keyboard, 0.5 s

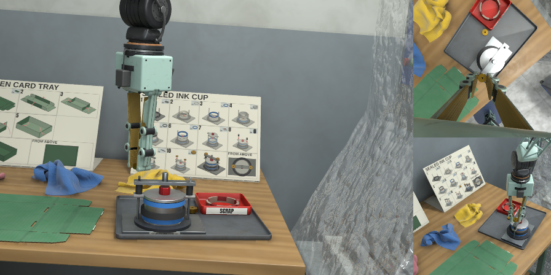R -136 284 1196, 0 100 2, 63 1 -78, 26. Camera 451, 1 18 98, 100 -7 0

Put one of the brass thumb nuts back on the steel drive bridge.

> d1 f4 s1 x6
